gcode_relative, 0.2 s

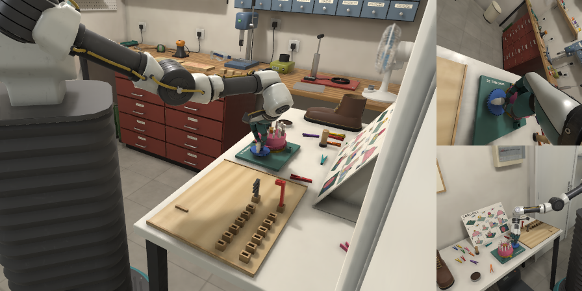R 626 -16 78, 28 7 -96, -17 99 2, 3, tips 15 35 124, 16 60 125, 7 45 63, -10 43 55, -22 42 51. Base. Camera 158 -885 535, 30 84 -45, 95 -31 5

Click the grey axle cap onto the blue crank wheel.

G91 G1 X0.0 Y0.0 Z0.0 A0.0 B0.0 C0.0 S0.0
